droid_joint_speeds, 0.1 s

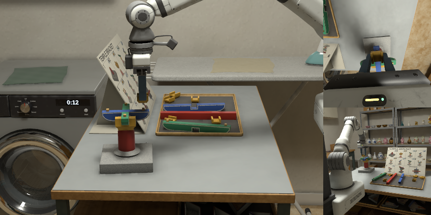R joints -17 47 65 0 68 10, 706 195 211, 0 0 -100, -11 99 0, 32. Torso joints 557. Base. Camera 534 1645 648, 8 -95 -31, -100 -8 -2

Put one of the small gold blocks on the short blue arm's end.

[-0.01, 0.00, 0.11, 0.00, -0.12, 0.01, 0.76, 0.000, 0.000, 0.000, 0.00]
